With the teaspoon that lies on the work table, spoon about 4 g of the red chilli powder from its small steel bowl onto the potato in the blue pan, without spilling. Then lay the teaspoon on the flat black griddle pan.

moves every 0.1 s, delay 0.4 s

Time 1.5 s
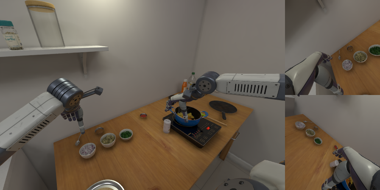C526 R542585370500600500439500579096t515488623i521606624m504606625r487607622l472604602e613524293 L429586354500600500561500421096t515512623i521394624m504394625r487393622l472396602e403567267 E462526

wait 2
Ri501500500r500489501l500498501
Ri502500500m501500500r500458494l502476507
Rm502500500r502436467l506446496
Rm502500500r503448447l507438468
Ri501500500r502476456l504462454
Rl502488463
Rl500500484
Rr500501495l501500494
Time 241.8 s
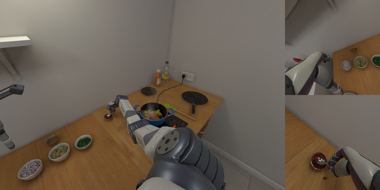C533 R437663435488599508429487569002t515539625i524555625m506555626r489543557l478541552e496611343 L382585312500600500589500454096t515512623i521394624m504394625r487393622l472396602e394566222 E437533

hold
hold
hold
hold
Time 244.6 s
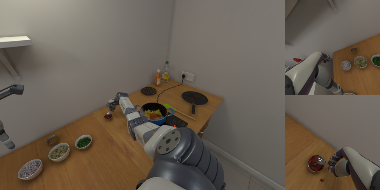C533 R437661436488599506429487569002t515539625i524555625m506555626r489543557l478541552e495610344 L382585312500600500589500454096t515512623i521394624m504394625r487393622l472396602e394566222 E437533

hold
hold
hold
hold
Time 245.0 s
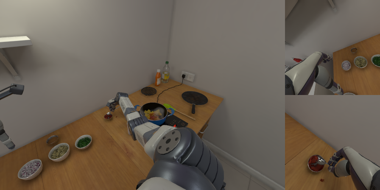C533 R437661436488599506429487569002t515539625i524555625m506555626r489543557l478541552e495610344 L382585312500600500589500454096t515512623i521394624m504394625r487393622l472396602e394566222 E437533

hold
hold
hold
hold
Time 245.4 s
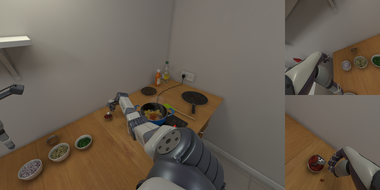C533 R437661436488599506429487569002t515539625i524555625m506555626r489543557l478541552e495610344 L382585312500600500589500454096t515512623i521394624m504394625r487393622l472396602e394566222 E437533

hold
hold
hold
hold
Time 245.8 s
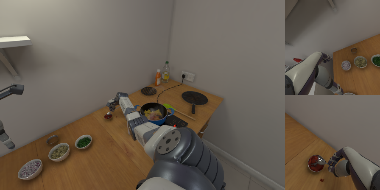C533 R437661436488599506429487569002t515539625i524555625m506555626r489543557l478541552e495610344 L382585312500600500589500454096t515512623i521394624m504394625r487393622l472396602e394566222 E437533

hold
hold
hold
hold
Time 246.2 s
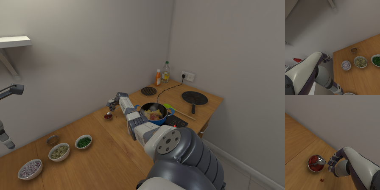C533 R437661436488599506429487569002t515539625i524555625m506555626r489543557l478541552e495610344 L382585312500600500589500454096t515512623i521394624m504394625r487393622l472396602e394566222 E437533

hold
hold
hold
hold
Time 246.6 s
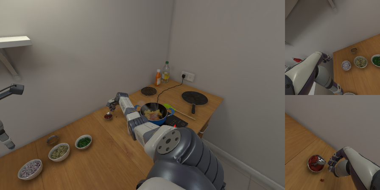C533 R437661436488599506429487569002t515539625i524555625m506555626r489543557l478541552e495610344 L382585312500600500589500454096t515512623i521394624m504394625r487393622l472396602e394566222 E437533

hold
hold
hold
hold
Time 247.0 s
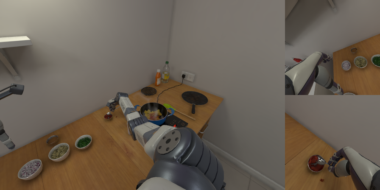C533 R437661436488599506429487569002t515539625i524555625m506555626r489543557l478541552e495610344 L382585312500600500589500454096t515512623i521394624m504394625r487393622l472396602e394566222 E437533

hold
hold
hold
hold
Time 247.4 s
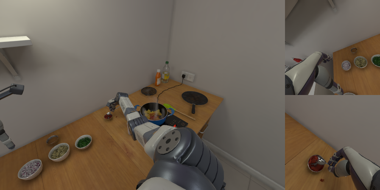C533 R437661436488599506429487569002t515539625i524555625m506555626r489543557l478541552e495610344 L382585312500600500589500454096t515512623i521394624m504394625r487393622l472396602e394566222 E437533

hold
hold
hold
hold
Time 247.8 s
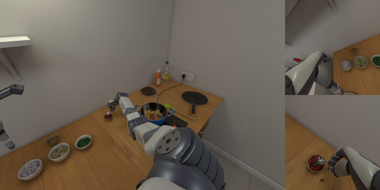C533 R437661436488599506429487569002t515539625i524555625m506555626r489543557l478541552e495610344 L382585312500600500589500454096t515512623i521394624m504394625r487393622l472396602e394566222 E437533

hold
hold
hold
hold
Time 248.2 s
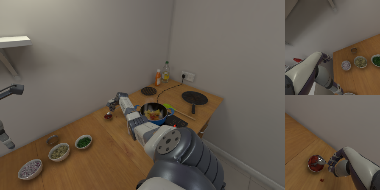C533 R437661436488599506429487569002t515539625i524555625m506555626r489543557l478541552e495610344 L382585312500600500589500454096t515512623i521394624m504394625r487393622l472396602e394566222 E437533

hold
hold
hold
hold
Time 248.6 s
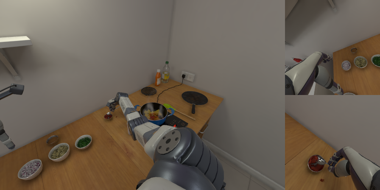C533 R437661436488599506429487569002t515539625i524555625m506555626r489543557l478541552e495610344 L382585312500600500589500454096t515512623i521394624m504394625r487393622l472396602e394566222 E437533

hold
hold
hold
hold
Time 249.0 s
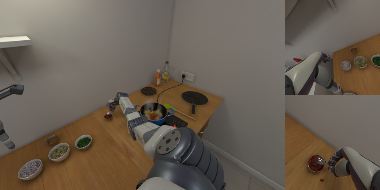C533 R437661436488599506429487569002t515539625i524555625m506555626r489543557l478541552e495610344 L382585312500600500589500454096t515512623i521394624m504394625r487393622l472396602e394566222 E437533

hold
hold
hold
hold
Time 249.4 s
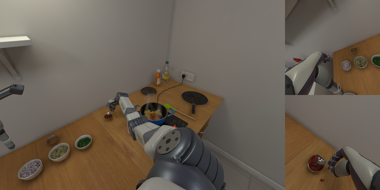C533 R437661436488599506429487569002t515539625i524555625m506555626r489543557l478541552e495610344 L382585312500600500589500454096t515512623i521394624m504394625r487393622l472396602e394566222 E437533

hold
hold
hold
hold
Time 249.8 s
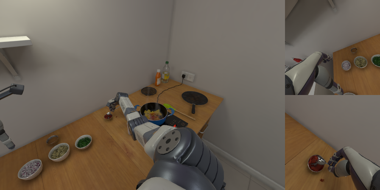C533 R437661436488599506429487569002t515539625i524555625m506555626r489543557l478541552e495610344 L382585312500600500589500454096t515512623i521394624m504394625r487393622l472396602e394566222 E437533

hold
hold
hold
hold
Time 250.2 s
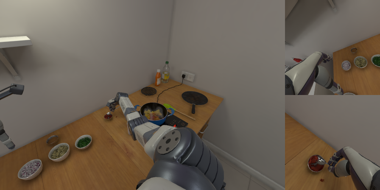C533 R437661436488599506429487569002t515539625i524555625m506555626r489543557l478541552e495610344 L382585312500600500589500454096t515512623i521394624m504394625r487393622l472396602e394566222 E437533

hold
hold
hold
hold
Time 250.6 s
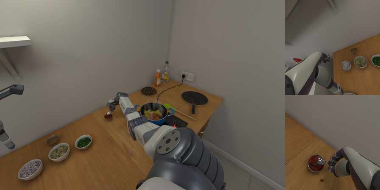C533 R437661436488599506429487569002t515539625i524555625m506555626r489543557l478541552e495610344 L382585312500600500589500454096t515512623i521394624m504394625r487393622l472396602e394566222 E437533

hold
hold
hold
hold
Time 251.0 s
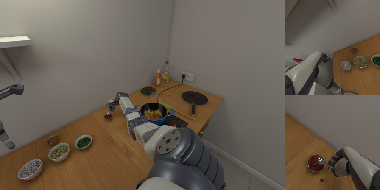C533 R437661436488599506429487569002t515539625i524555625m506555626r489543557l478541552e495610344 L382585312500600500589500454096t515512623i521394624m504394625r487393622l472396602e394566222 E437533

hold
hold
hold
hold
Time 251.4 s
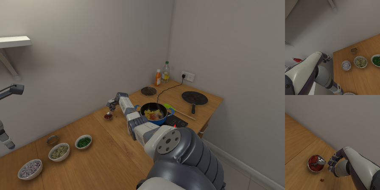C533 R437661436488599506429487569002t515539625i524555625m506555626r489543557l478541552e495610344 L382585312500600500589500454096t515512623i521394624m504394625r487393622l472396602e394566222 E437533

hold
hold
hold
hold
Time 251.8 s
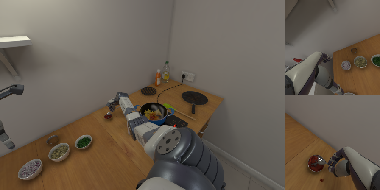C533 R437661436488599506429487569002t515539625i524555625m506555626r489543557l478541552e495610344 L382585312500600500589500454096t515512623i521394624m504394625r487393622l472396602e394566222 E437533

hold
hold
hold
hold
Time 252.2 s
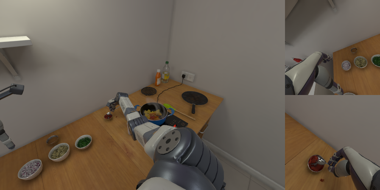C533 R437661436488599506429487569002t515539625i524555625m506555626r489543557l478541552e495610344 L382585312500600500589500454096t515512623i521394624m504394625r487393622l472396602e394566222 E437533

hold
hold
hold
hold
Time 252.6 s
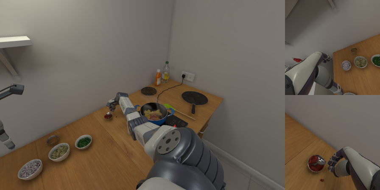C533 R437661436488599506429487569002t515539625i524555625m506555626r489543557l478541552e495610344 L382585312500600500589500454096t515512623i521394624m504394625r487393622l472396602e394566222 E437533

hold
hold
hold
hold
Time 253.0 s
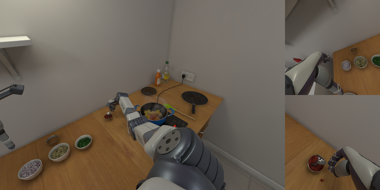C533 R437661436488599506429487569002t515539625i524555625m506555626r489543557l478541552e495610344 L382585312500600500589500454096t515512623i521394624m504394625r487393622l472396602e394566222 E437533

hold
hold
hold
hold
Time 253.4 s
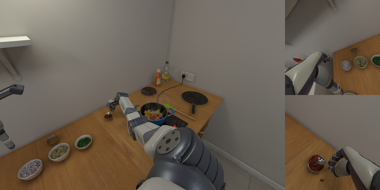C533 R437661436488599506429487569002t515539625i524555625m506555626r489543557l478541552e495610344 L382585312500600500589500454096t515512623i521394624m504394625r487393622l472396602e394566222 E437533

R501497499503504495500
R502494499507508490500
R502493498509510487500
R501493498510510487500
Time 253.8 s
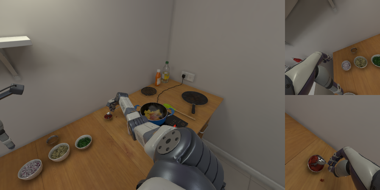C533 R437661436488599506429487569002t515539625i524555625m506555626r489543557l478541552e495610344 L382585312500600500589500454096t515512623i521394624m504394625r487393622l472396602e394566222 E437533

R501493498510510487500
R500494498509510487500
R500494498509510487500
R498495497509510487500
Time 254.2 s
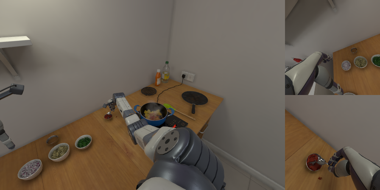C533 R439658436504599516435490576002t515539625i524555625m506555626r489543557l478541552e495615339 L382585311500600500589500454096t515512623i521394624m504394625r487393622l472396602e394566222 E437533

R498495498509510487500
R497497497509510487500
R497500498509510487500
R497505498508509488500
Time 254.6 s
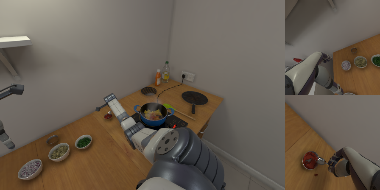C533 R440656435525593527445490583002t515539625i524555625m506555626r489543557l478541552e490616336 L382585312500600500589500454096t515512623i521394624m504394625r487393622l472396602e394566222 E437533

R498510499506505492500
R499514499
R499513500500500501500
R498510502498500504500
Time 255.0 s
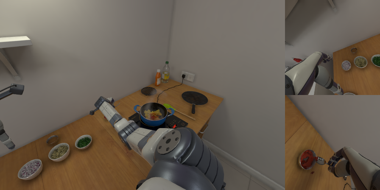C533 R439655435545583533456488589002t515539625i524555625m506555626r489543557l478541552e483612336 L382585312500600500589500454096t515512623i521394624m504394625r487393622l472396602e394566222 E437533

R497507502497500506500
R497506503497500507500
R498506503496500509500
R500506503495500512500
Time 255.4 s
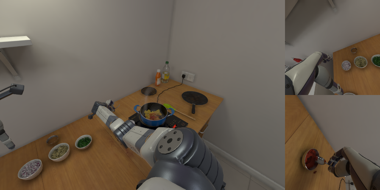C533 R439660434549580535458487590002t515539625i524555625m506555626r489543557l478541552e481610336 L382585312500600500589500454096t515512623i521394624m504394625r487393622l472396602e395566222 E437533

R501507501495500514500
R501507500494500515500
R500505499494500515500
R500504498495500513500
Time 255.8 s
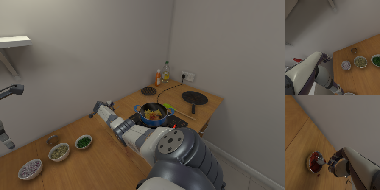C533 R437663435539587530460487591002t515539625i524555625m506555626r489543557l478541552e482610337 L382585312500600500589500454096t515512623i521394624m504394625r487393622l472396602e395566222 E437533

R500503497497500510500
R499501497497500507500
R500500498496500508500
R502500500496500511500
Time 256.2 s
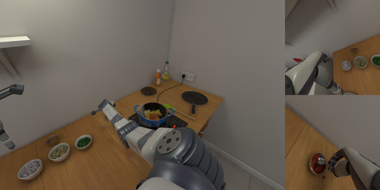C533 R437665435520595523463486592002t515539625i524555625m506555626r489543557l478541552e486614336 L382585312500600500589500454096t515512623i521394624m504394625r487393622l472396602e394566222 E437533

R504499501496500511500
R505497501496500510500
R505493501497500508500
R505491499498500505500
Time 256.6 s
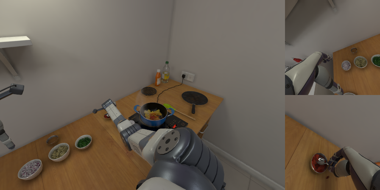C533 R436666434507598518465486592002t515539625i524555625m506555626r489543557l478541552e489616335 L382585312500600500589500454096t515512623i521394624m504394625r487393622l472396602e394566222 E437533

R505490497498500503500
R504489497499500502500
R503493498
R501497499
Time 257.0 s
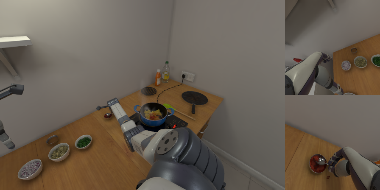C533 R437664434494599513466486593002t515539625i524555625m506555626r489543557l478541552e492619335 L382585312500600500589500454096t515512623i521394624m504394625r487393622l472396602e394566222 E437533

hold
hold
hold
hold
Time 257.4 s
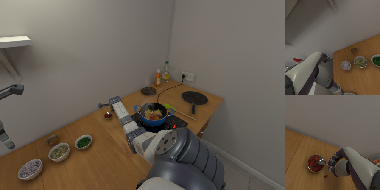C533 R439661433492599512467486593002t515539625i524555625m506555626r489543557l478541552e494620334 L382585312500600500589500454096t515512623i521394624m504394625r487393622l472396602e394566222 E437533

hold
hold
hold
hold
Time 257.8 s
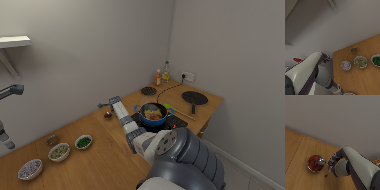C533 R439661433492599512467486593002t515539625i524555625m506555626r489543557l478541552e494620334 L382585312500600500589500454096t515512623i521394624m504394625r487393622l472396602e394566222 E437533

hold
hold
hold
hold
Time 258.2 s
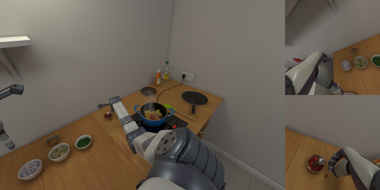C533 R439661433492599512467486593002t515539625i524555625m506555626r489543557l478541552e494620334 L382585312500600500589500454096t515512623i521394624m504394625r487393622l472396602e394566222 E437533

hold
hold
hold
hold
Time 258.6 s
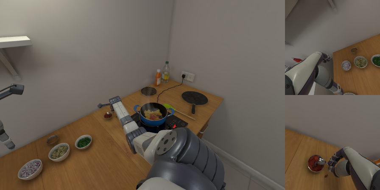C533 R439661433492599512467486593002t515539625i524555625m506555626r489543557l478541552e494620334 L382585312500600500589500454096t515512623i521394624m504394625r487393622l472396602e394566222 E437533

hold
hold
hold
hold
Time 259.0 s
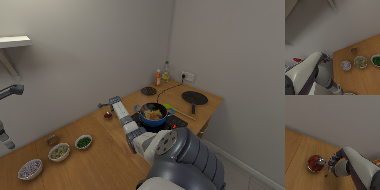C533 R439661433492599512467486593002t515539625i524555625m506555626r489543557l478541552e494620334 L382585312500600500589500454096t515512623i521394624m504394625r487393622l472396602e394566222 E437533

hold
hold
hold
hold
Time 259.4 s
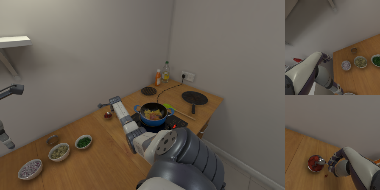C533 R439661433492599512467486593002t515539625i524555625m506555626r489543557l478541552e494620334 L382585312500600500589500454096t515512623i521394624m504394625r487393622l472396602e394566222 E437533

hold
hold
hold
hold
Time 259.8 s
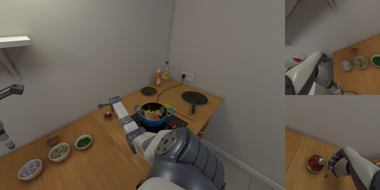C533 R439661433492599512467486593002t515539625i524555625m506555626r489543557l478541552e494620334 L382585312500600500589500454096t515512623i521394624m504394625r487393622l472396602e394566222 E437533

hold
hold
hold
hold
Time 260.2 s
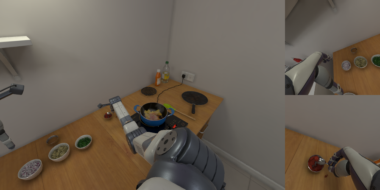C533 R439661433492599512467486593002t515539625i524555625m506555626r489543557l478541552e494620334 L382585312500600500589500454096t515512623i521394624m504394625r487393622l472396602e394566222 E437533

hold
hold
hold
hold
